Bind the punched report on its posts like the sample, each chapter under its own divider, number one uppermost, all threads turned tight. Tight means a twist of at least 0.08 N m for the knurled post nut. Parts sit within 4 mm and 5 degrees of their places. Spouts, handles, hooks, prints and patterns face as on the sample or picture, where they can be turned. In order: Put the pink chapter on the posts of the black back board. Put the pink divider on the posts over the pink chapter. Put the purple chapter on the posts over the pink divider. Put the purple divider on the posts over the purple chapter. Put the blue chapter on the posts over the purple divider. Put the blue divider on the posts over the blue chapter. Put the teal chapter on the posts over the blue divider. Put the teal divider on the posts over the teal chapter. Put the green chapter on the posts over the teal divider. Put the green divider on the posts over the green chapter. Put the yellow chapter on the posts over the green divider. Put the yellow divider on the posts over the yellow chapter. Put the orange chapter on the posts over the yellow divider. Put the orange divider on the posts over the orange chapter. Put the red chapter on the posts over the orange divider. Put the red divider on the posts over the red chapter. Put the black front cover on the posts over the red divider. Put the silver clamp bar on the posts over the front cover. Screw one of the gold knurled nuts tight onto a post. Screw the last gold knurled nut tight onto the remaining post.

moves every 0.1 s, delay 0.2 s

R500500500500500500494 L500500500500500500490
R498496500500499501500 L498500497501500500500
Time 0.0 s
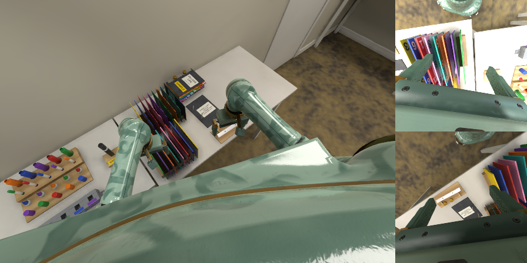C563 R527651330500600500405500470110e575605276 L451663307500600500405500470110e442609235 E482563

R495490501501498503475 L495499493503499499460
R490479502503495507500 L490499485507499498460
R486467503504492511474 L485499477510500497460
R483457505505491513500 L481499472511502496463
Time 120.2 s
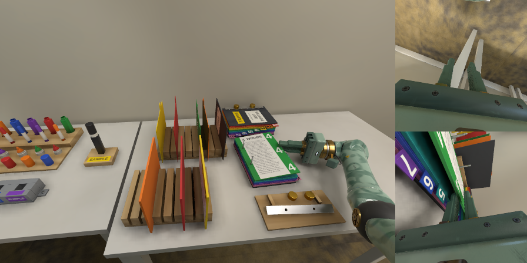C537 R574606368405514530485401499013e592589289 L450671272518595523403521488029e436615186 E488537

R496483496499499485503
R485481496499499481500e502508491
R478479496499499480500
R474479495499498481500
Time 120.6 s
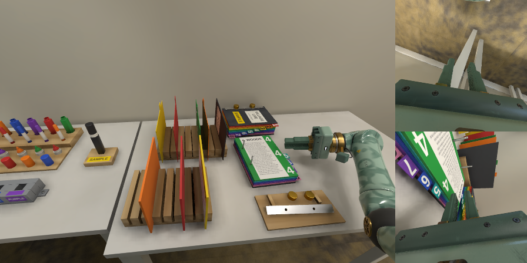C537 R574600367410533528466406501016e595590285 L450671272518596523403521488029e436615187 E488537

R472479493500498481500
R470479492501498480500
R468479492501498480500e501492508
R465479491501497481500e499489512
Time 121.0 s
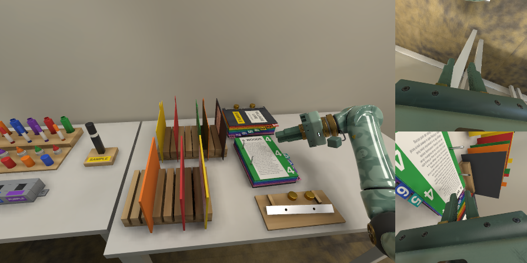C537 R563592364423558527440420500016e597590284 L450671272518596523403521488029e436615187 E488537

R464479491502497481500e498485515
R462480491503497481500e497482518
R460481491503497481500e493479522
R457482491504498481500e488477525
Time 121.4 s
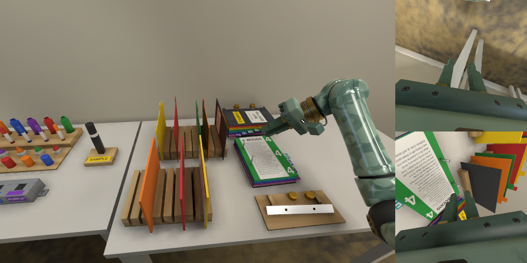C537 R547583361441577526420440496016e596584290 L450671272518596523403521488029e436615187 E488537

R455482492504498481500e482475527
R453484492505499481500e475474529
R451487494505499482500e468472529
R449490496506500482500e461472528
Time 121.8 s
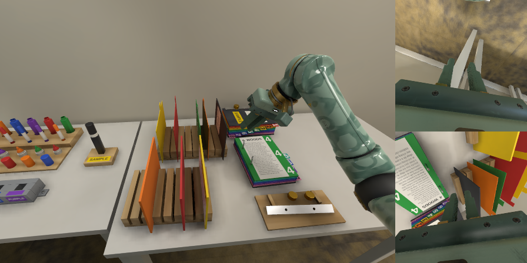C537 R529576358464589529407465491016e589574302 L450671272518596523403521488029e436615187 E488537

R449492498507502482500e455471526
R452495500507503484500e456470521
R457497502506503486500e460470516
R470499502504502490500
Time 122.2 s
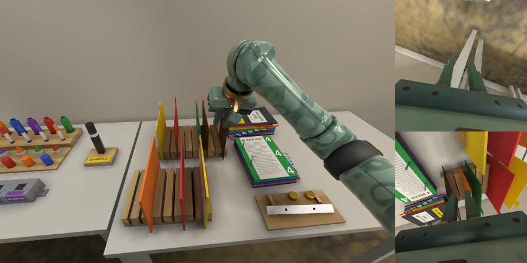C537 R508573357488592538401491491016e572561312 L450670272518596523403521488029e437615186 E488537

R482500502502501494500
R493500501501500498500
R498500500
hold
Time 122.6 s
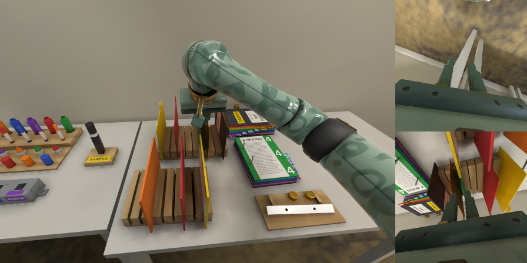C537 R499573358499591542400502493016e562555315 L450670272518596523403521488029e436615186 E488537

hold
hold
hold
R500506502
R500512506
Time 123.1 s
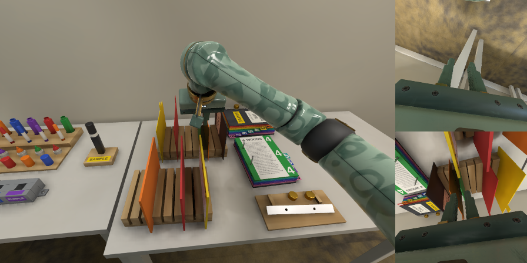C537 R499573358499591542400502493016e562555315 L450670272518595523403521488029e436615186 E488537

R500518509
R500520509
R500521508
R500517508
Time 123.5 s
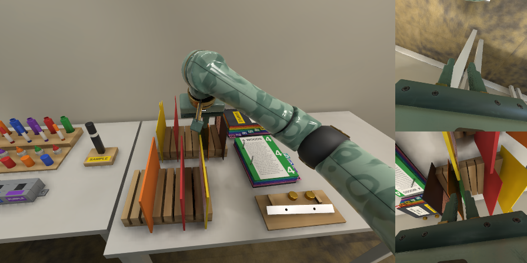C537 R499580361499591542400502493016e561561314 L450670272518595523403521488029e436615186 E488537

R500513506
R500509504
hold
R500501500
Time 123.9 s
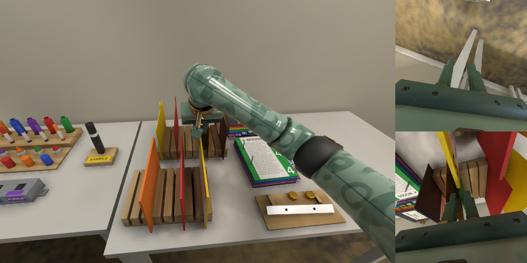C537 R499586364499591542400502493016e560565313 L450670272518595523403521488029e436615186 E488537

hold
R500500500500500500484
hold
hold
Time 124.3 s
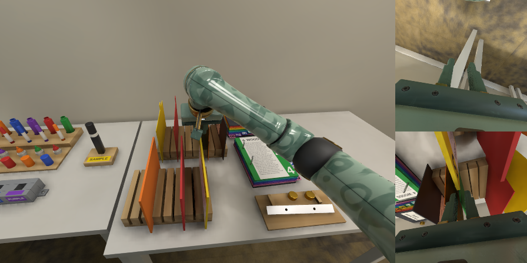C537 R499586364499591542400502493001e560565313 L450670272518595523403521488029e436615186 E488537

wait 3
R500496499
R500491499
R500481499e497490502
R501472500500499501500e498485504
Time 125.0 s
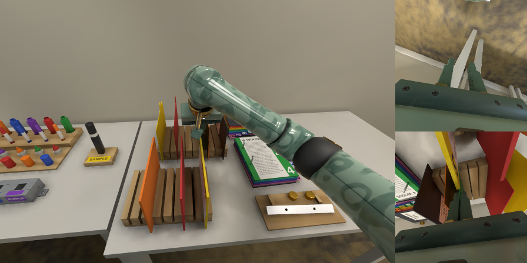C537 R499585364499591542400502493001e560564313 L450670272518595523403521488029e436615186 E488537

R502461499500498505500e504480505
R506454497500497509500e512479505
R512450495500496513500e521481502
R518451493500495516500e527487499
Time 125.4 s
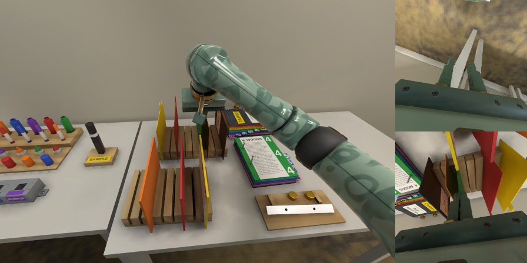C537 R500570364492591542401495491001e562557315 L450670272518595523403521488029e436615186 E488537

R525454493499495518500
R530459492498494519500
R535466491498494519500
R539474489498494519500e539511486
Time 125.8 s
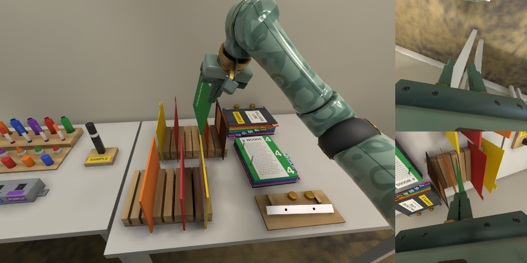C537 R510551361467586539406471484001e575553313 L450671272518595523403521488029e436615187 E488537

R543484489498495518500e537519482
R545493490498495518500e536525478
R545503490497495519500e535530474
R545511489497495519500e531534470
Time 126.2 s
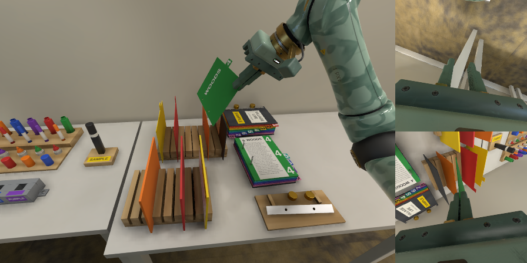C537 R527544356442574533418447478001e590560306 L450671272518595523403521488029e436615187 E488537

R544519489496496519500e526538467
R542524490496497519500e520539465
R540531491496498519500e513540464
R539534491495499518500e507538464
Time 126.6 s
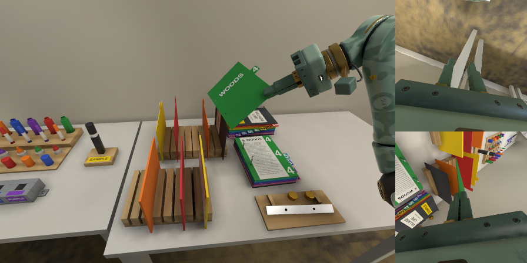C537 R545550352422556526438425476001e601574293 L450670272518595523403521488029e436615187 E488537

R537539490494500517500e502537465
R534542491494501517500e498534467
R532544492494503517500e495531468
R530545491493504516500e494527470
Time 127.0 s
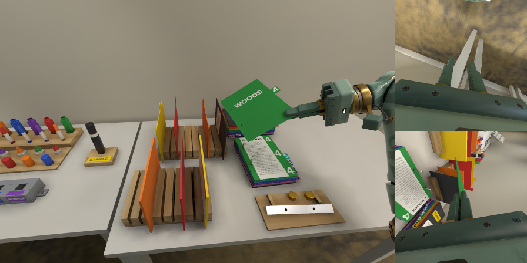C537 R560564348410536523460410481001e602589279 L450671272518595523403521488029e436615187 E488537

R527547490492504514500e492524472
R524547491492505512500e491521475
R519542492493505510500e492517479
R514535493494505508500e493513483
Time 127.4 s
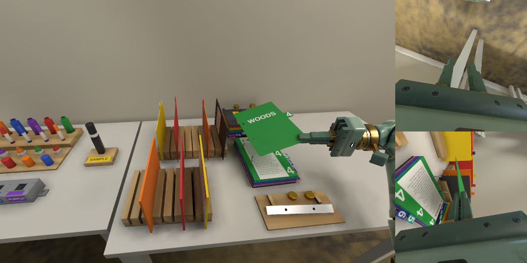C537 R572583344405518527479403492001e599600267 L450671272518595523403521488029e436615187 E488537

R509524495496503505500e495508490
R505513497
R501506498
hold
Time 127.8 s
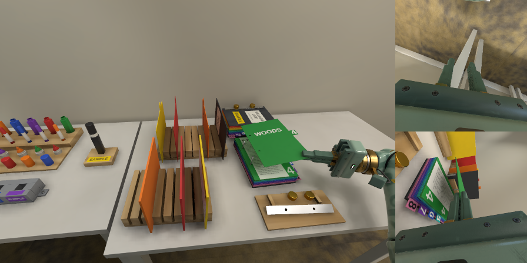C537 R576593342405512530487401498001e597603263 L450670272518595523403521488029e436615187 E488537

hold
hold
R496500500
R492500499
R490501498500501500500
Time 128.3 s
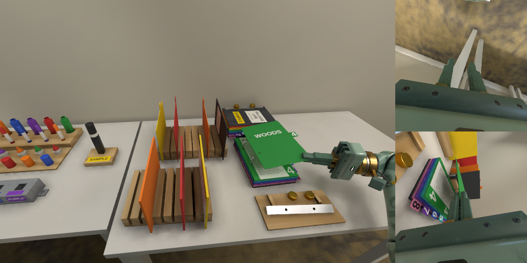C537 R576594342405512530486401498001e597603262 L450670272518595523403521488029e436615186 E488537

R490502498
R492502499
R495503499
R498504499
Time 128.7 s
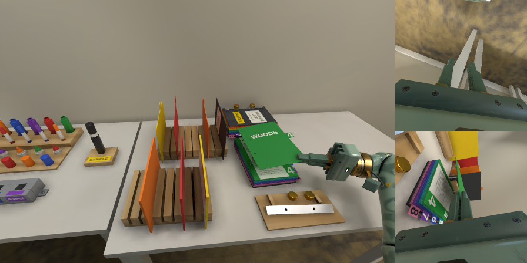C537 R572595342406513531486401499001e594606261 L450670272518595523403521488029e436615187 E488537

R499505499
R500505500
R500505500
R500506500
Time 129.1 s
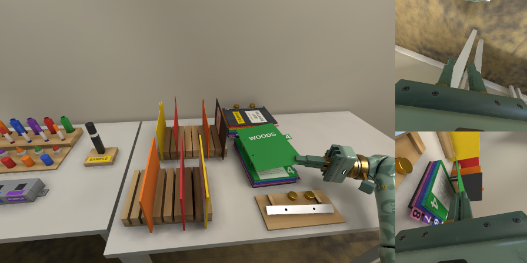C537 R571597341406513531486401499001e594606261 L450670272518595523403521488029e436615186 E488537

R500507499
R500505499
hold
hold
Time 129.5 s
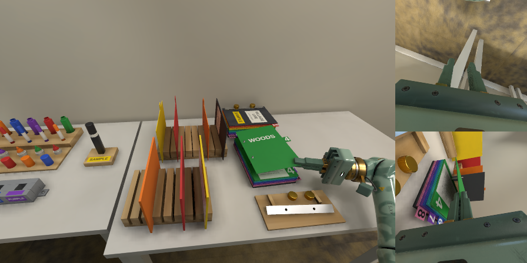C537 R571599341406512531486401499001e593607260 L450670272518595523403521488029e436615186 E488537

hold
R500500500499500499500
R500502501497500497510
R500503501496500496500
R500502501497500496524
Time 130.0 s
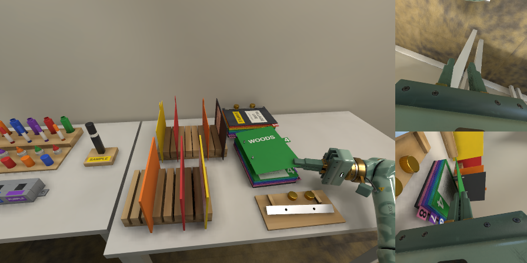C537 R571600342406515531484401500010e594606260 L450670272518595523403521488029e436615186 E488537

hold
R500500500499500499500
Re498500502
R500500500500500500521
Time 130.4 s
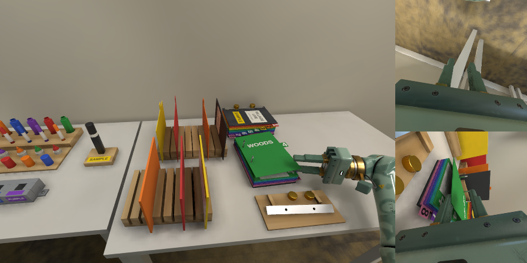C537 R571601342407519530481402504034e595605261 L450670272518595523403521488029e436615187 E488537

R503499499
R507499497
R515499495
R522499493
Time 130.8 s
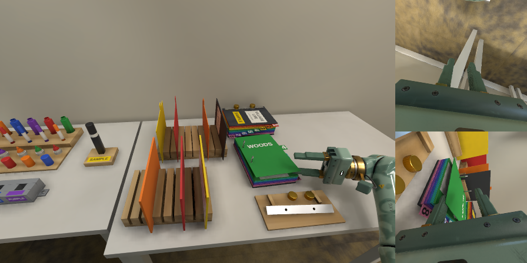C537 R573601342407519530481402504055e595605261 L450671272518595523403521488029e436615187 E488537

R525497492500499499500
R522495491499499497490
R511490493498498492500e514490498
R498484494498497487487
